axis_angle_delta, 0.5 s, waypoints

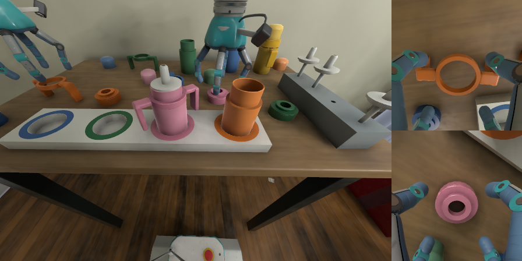R 488 -47 854, -1 0 -100, 23 97 0, 86, tips 0 -50 123, 50 0 123, 0 50 123, -50 0 123. L 478 393 879, 0 1 -100, 61 -80 -1, 86, tips 0 50 123, 50 0 123, 0 -50 123, -50 0 123. Base. Camera 158 3 1001, 71 2 -71, 3 -100 0

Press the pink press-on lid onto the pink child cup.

right position: 0.0 0.0 -0.7; gripper: 7.5; thumb: 0.0 0.6 0.0; index: -0.5 0.0 0.0; middle: 0.0 -0.5 0.0; ring: 0.5 0.0 0.0
left position: 0.0 0.0 -0.1; rotation: 0.09 -0.41 -0.91 0.3; gripper: 8.7; thumb: 0.0 0.0 0.0; index: 0.0 0.0 0.0; middle: 0.0 0.0 0.0; ring: -0.1 0.0 0.0
